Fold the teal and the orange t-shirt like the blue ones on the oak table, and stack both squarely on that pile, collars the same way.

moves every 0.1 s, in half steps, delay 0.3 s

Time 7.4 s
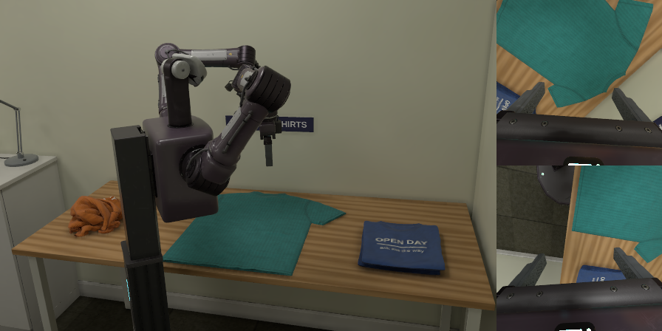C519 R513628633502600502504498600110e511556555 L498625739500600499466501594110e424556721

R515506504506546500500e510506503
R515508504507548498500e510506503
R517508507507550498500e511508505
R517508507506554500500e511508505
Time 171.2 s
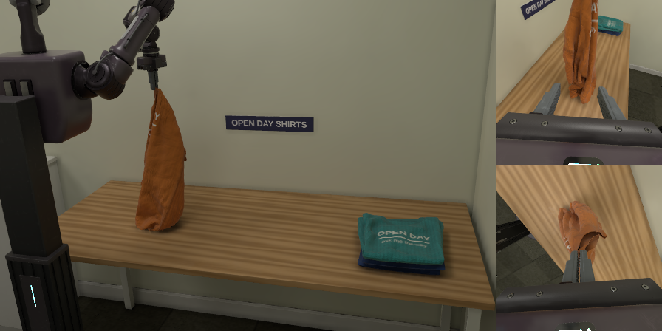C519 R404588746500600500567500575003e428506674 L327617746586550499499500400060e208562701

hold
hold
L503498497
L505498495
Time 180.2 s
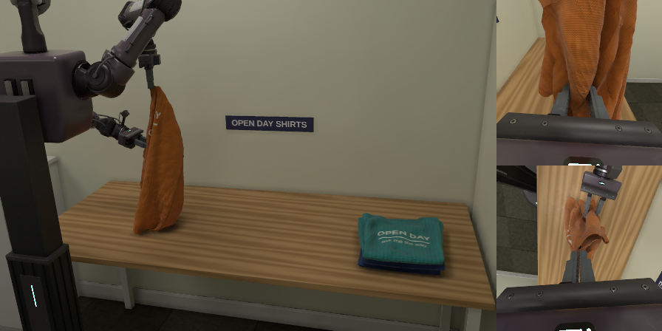C519 R404583728500600500503500600003e435505658 L398645738589531466465500407025e269586743

L497498497500500500490
hold
hold
hold
hold
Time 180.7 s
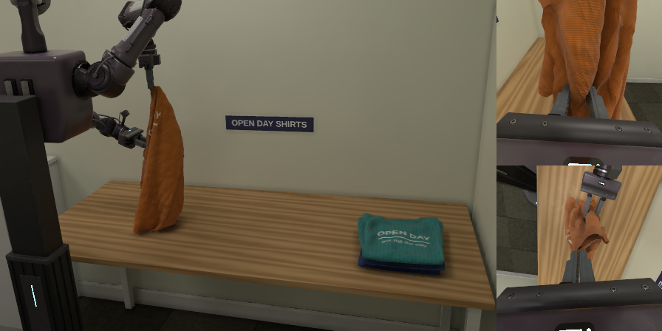C519 R404583728500600500503500600003e435505658 L398645738589531466465500407028e269586743

hold
hold
L499498498500500500491
hold
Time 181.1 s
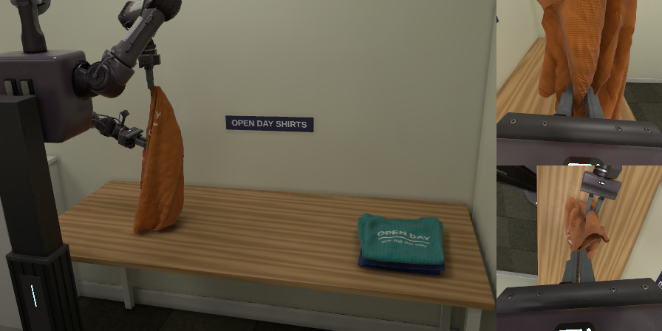C519 R404583728500600500503500600003e435505658 L398645738589531466465500407018e269586743

hold
hold
hold
hold
L498500499500500500495
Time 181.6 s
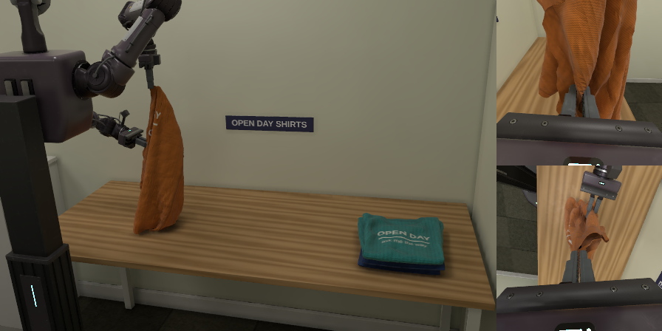C519 R404583728500600500503500600003e435505658 L398645738589531466465500407008e269586743

hold
L497498497
hold
hold
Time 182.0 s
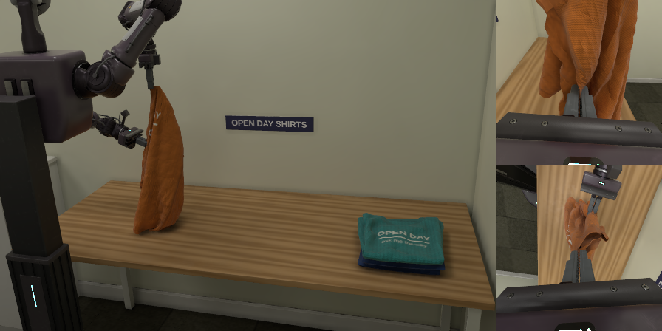C519 R404583728500600500503500600003e435505658 L398645738589531466465500407003e269586743

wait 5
R499498498 L490494499500498500500
L479486501
R501500496500502500500 L466478503502498501500
R501500496500504500500 L457474507502498501500
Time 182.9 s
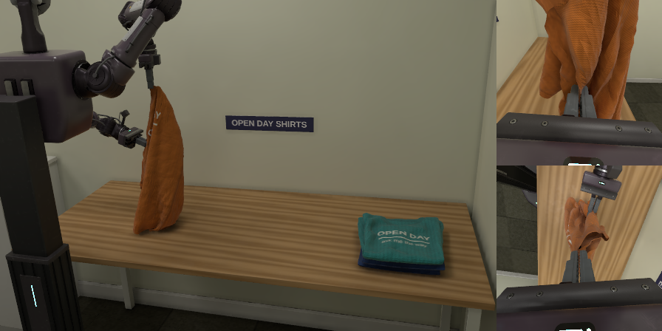C519 R405583728500600500503500600003e435505658 L397645738589532467465500406003e268586743

R501500496501504498500 L450470507499498502500
R501502496501504498500 L446468508499498502500
R503502495500506500500 L446468508501496502500e452470493
R503500495 L446466508e453468491
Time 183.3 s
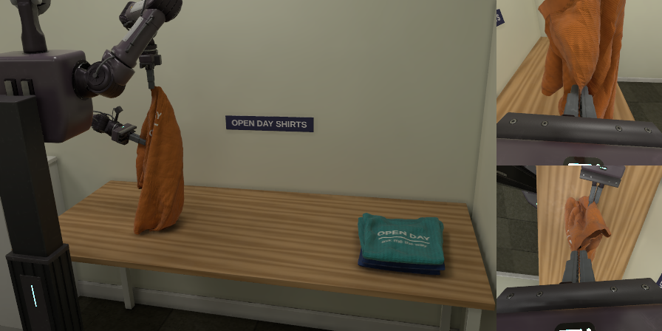C519 R405584728499600500505501600003e435505658 L390640740589532468467500406003e262583743

R503500495502504501500 L448464507501498502500e455468490
R503502495 L451462505501496502500
R502500494500502500500 L458456503501496502500
R499500496 L462450502501498504500
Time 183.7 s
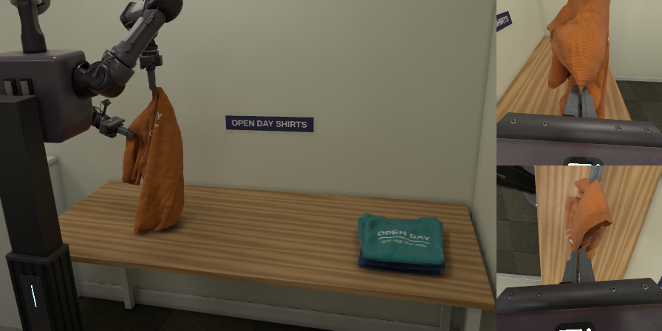C519 R406584727500600500508500600003e436506658 L378633742589534471469500405003e250577741

R497500497 L467448501501496504500
R497502495 L467448501501496504500
L465448501501496504500
R499500496 L465446499501498504500
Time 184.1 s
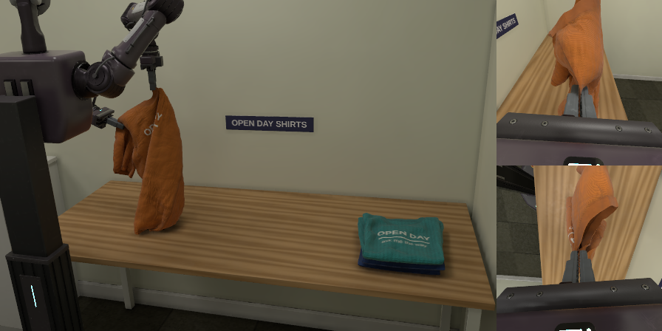C519 R407585727499600500510500600003e437506657 L369623743589537474472500404003e240570737

R500500494 L465448499501498504500
R498502493 L467446501501496504500
R497502495 L473444499501496504500
R497502497 L480442499501496504500
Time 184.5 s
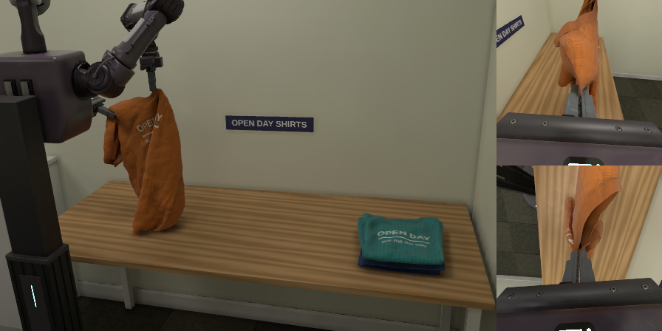C519 R406586727499600500510500600003e437507657 L362611744588540477474500403003e231564732

R497502497 L486440498503496505500
R495504495 L493438496501496504500e494472492
R495504495 L495438495501496504500
R495504497 L493438494501496504500
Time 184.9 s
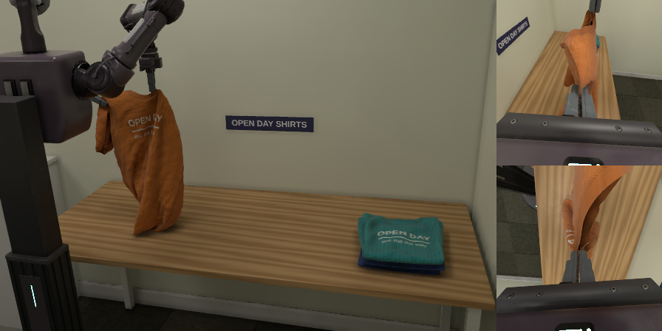C519 R406586726499600500510500599003e437507657 L356598744587544480478500402003e224558726

R495502497 L493438494501496504500
R495502497 L493436494501496504500
R495504495 L493436494
R493504494 L495438495501496502500
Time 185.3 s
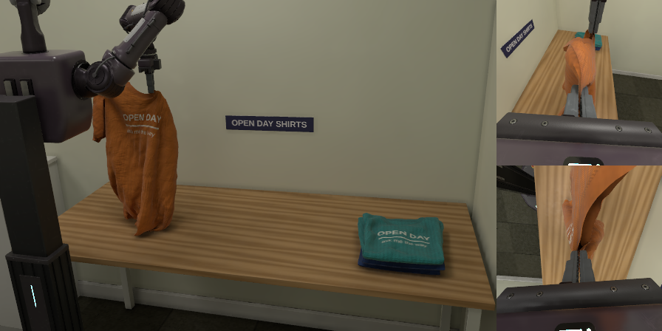C519 R405587726499600500510500600003e438507657 L355586743586547483481500402003e223554725

R492504498 L502438494501496504500
R490504499 L509438490501496504500
R487506501 L511438489501496504500
R487506501 L513438489501496504500e521462508
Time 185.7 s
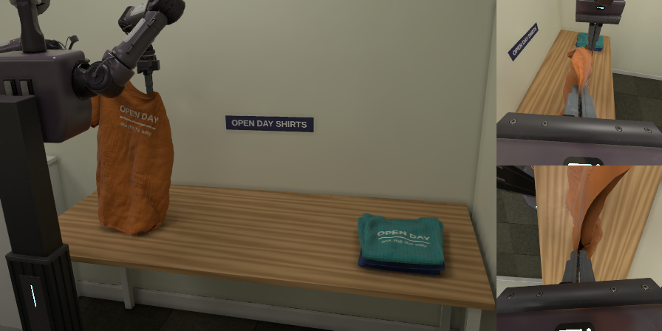C519 R403588726499600500510500600003e438507658 L354572743585550486484500401003e223550723

R488504499 L513438489501496504500
R488504499 L511438489501494504500
R490506499 L511442489501494504500
R490506499 L509448490501496502500
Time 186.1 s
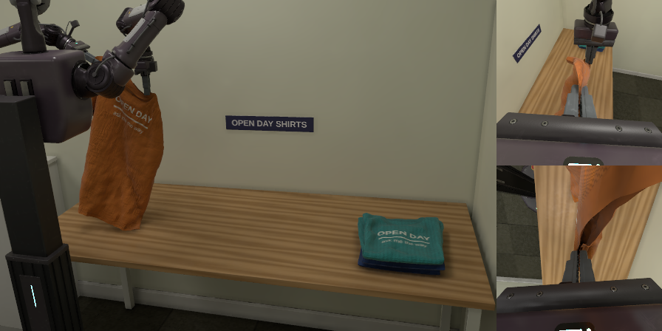C519 R400589727499600500510500600003e437507660 L357559741583554489486500401003e227543725

R492504498 L506458491501498502500
R496504499 L503470495
R499504498 L501482498
hold
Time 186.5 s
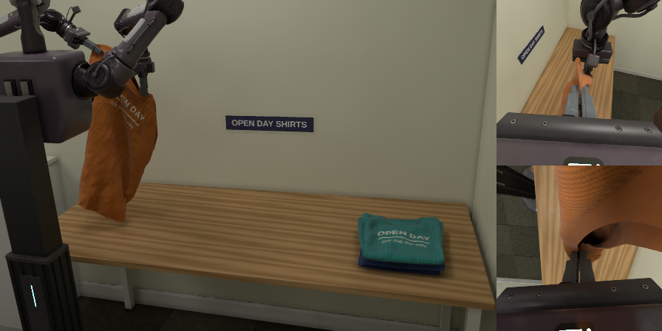C519 R398590727499600500510500600003e436507662 L359548739582557492490500401003e231535727

L497494497501498498500
hold
hold
L498494499
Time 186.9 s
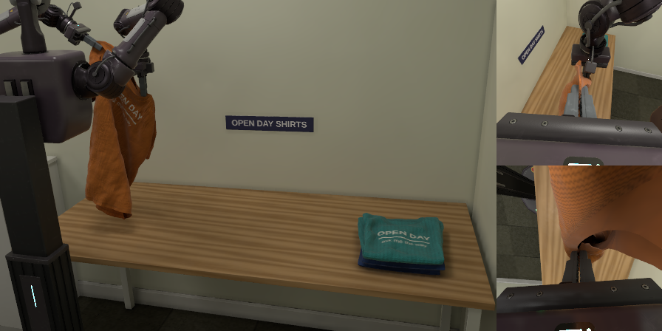C519 R397590728499600500510500600003e436507662 L360546739581558492490500401003e233533727

hold
hold
hold
hold
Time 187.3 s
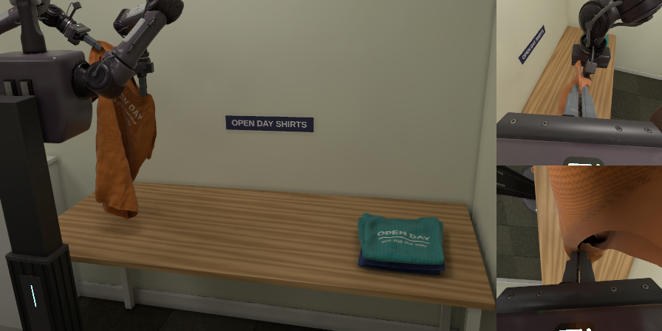C519 R397590727499600500510500600003e436507662 L360545739581558492490500400003e233533727

R501504496501500498519
hold
R503502495
hold
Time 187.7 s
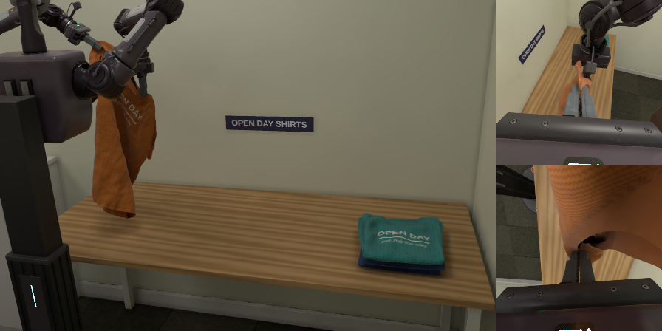C519 R397590727499600500510500600003e436507662 L360546739581558492490500400003e233533727

hold
hold
R499500498501500498522
hold
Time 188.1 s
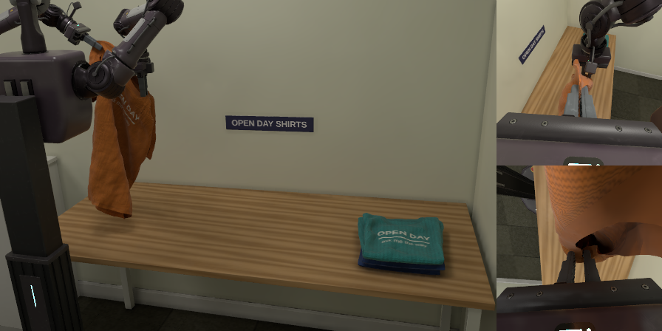C519 R397591727499600500510500599020e436507662 L360545739581558492491500400003e233533727

R499498498500500500500
hold
R503498497500500500516
R510500494
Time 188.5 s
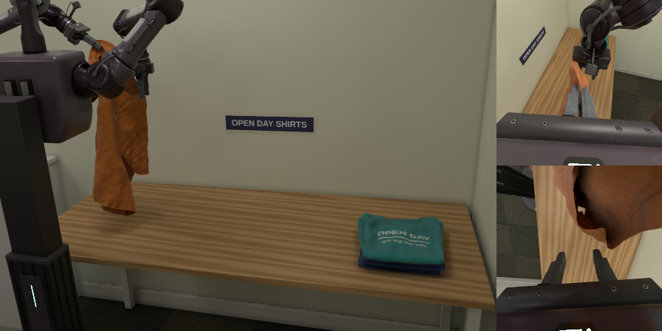C519 R397591727500600500510500599044e436507662 L360545739581558492491500400003e233533727

R517500492e502498494
hold
hold
hold
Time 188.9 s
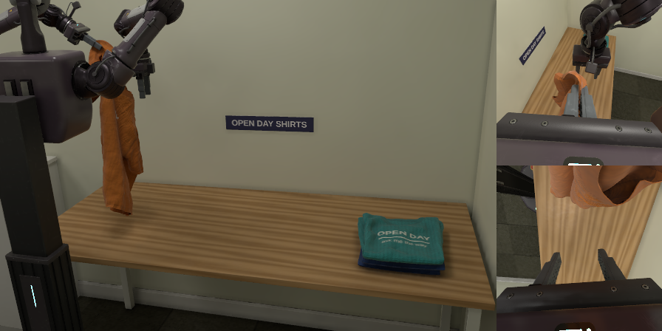C519 R399591727500600500510500599060e436507662 L360545739581558492491500400003e233533727

R499498498
hold
hold
hold
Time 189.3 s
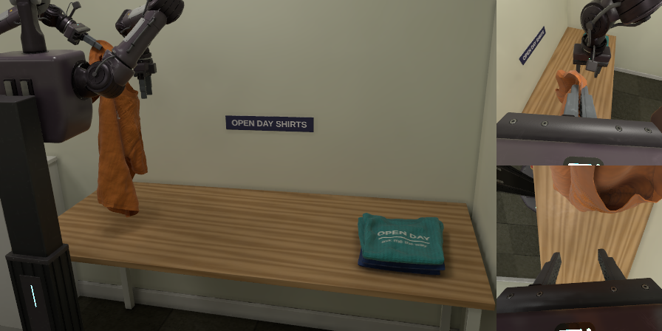C519 R400591727500600500510500599060e437507661 L360545739581558492491500400003e233533727

R505502495501500504500 L499498496
R515508492501502511500e529528493
R523514490502504515500e545546485
R530518487504504518500e547552478
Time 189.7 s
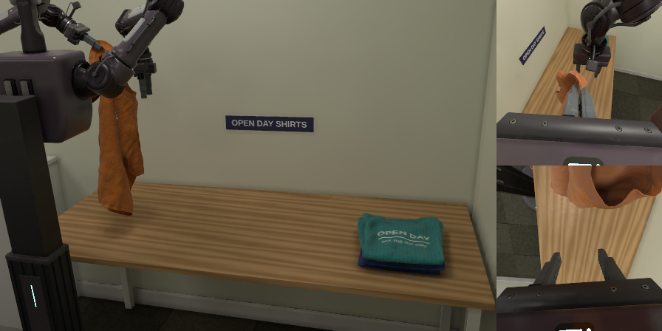C519 R400591727500600500510500600060e437507661 L360545739581558492491500400003e233533727

R537520487503506521500e552560468
R537522485504506524500e551568466
R539524486504506524500
R537524485504506524500
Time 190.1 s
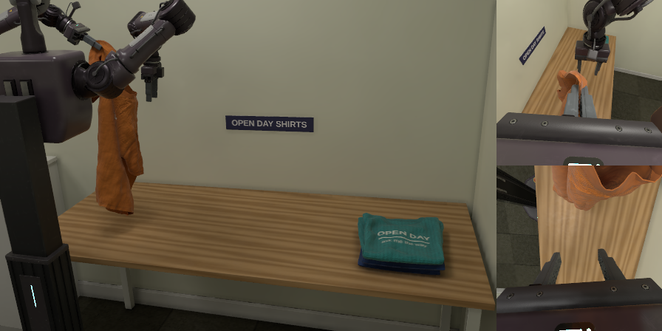C519 R405594725487599502513500599060e445516656 L360545739581558492491500400003e233533727

R528524487504506524500e528564464
R520524489504506524500e525568469
R513528491506506524500
R508528492506506524500
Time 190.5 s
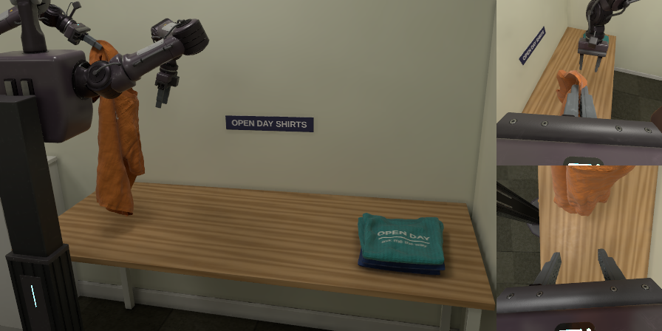C519 R414600722469595506518500598060e455531647 L360545739581558492491500400003e233533727

R506528491506506524500
R507528489506506522500e505554474
R507528489506506522500e503550474
R506528491506506524500e501538473
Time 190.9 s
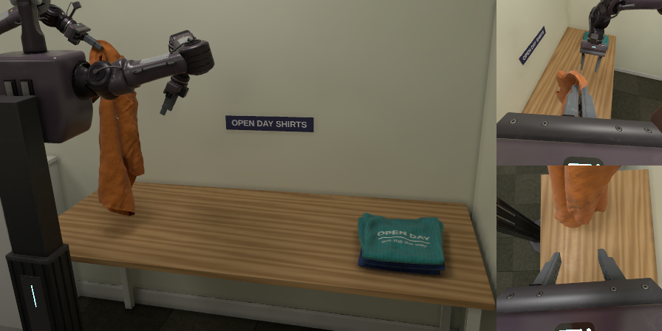C519 R418607721449585512523500597060e460548637 L360545739581558492491500400003e233533727

R506528493508506525500
R508526492508506525500
R506526491506506524500
R502528492506506522500e498512483
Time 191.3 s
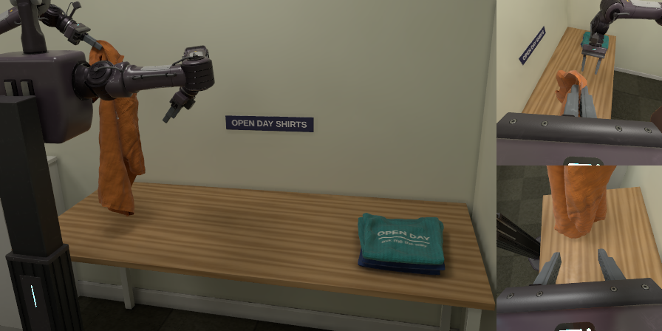C519 R420613719437575518527500596060e460556631 L360545739581558492491500400003e233533727

R495528495508506523500e498506485
R490528497508506523500e497502487
R486528496508506523500e498502491
R486528496508506523500e499500496
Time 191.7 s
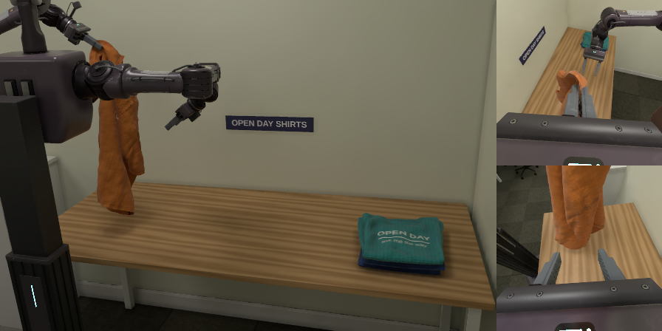C519 R421620718424559526532500595060e459563625 L360545739581558492491500400003e233533727

R490526497510506523500
R490528497510506523500
R490526497509506521500
R491522495507506519500
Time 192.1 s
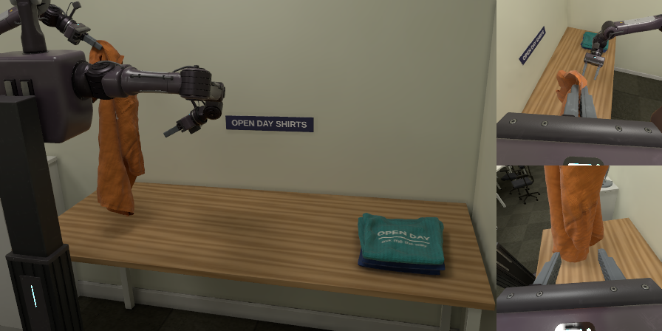C519 R419626718417545532535500594060e459563623 L360545739581558492491500400003e233533727

R493516496505506514500
R493510496503504511500
hold
hold
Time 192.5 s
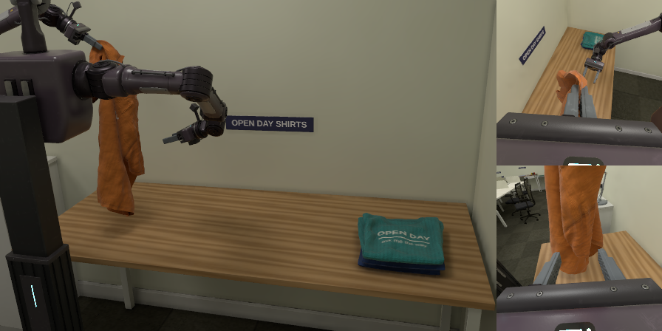C519 R418632718412529537539500592060e459563625 L360545739581558492491500400003e233533727

hold
hold
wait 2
R496498499
hold
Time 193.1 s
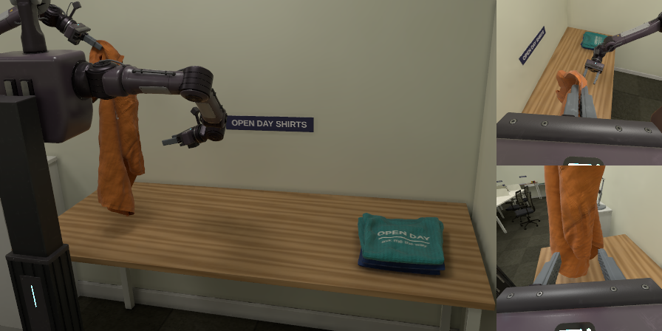C519 R417633718411526539540501592060e459563625 L360545739581558492491500400003e233533727

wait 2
R492496500
R484496504500498500503
R479496509
R475494510500498500500
R472494513502496501500
R469494515502496499505
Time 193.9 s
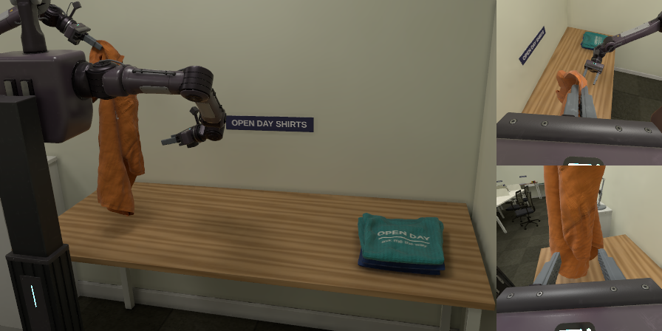C519 R416633718411526538540501592060e459563626 L360545739581558492491500400003e233533727

R469496515501496498500
R469494515e502504523
R467494514500498500500e502510523
R467494514500496500500
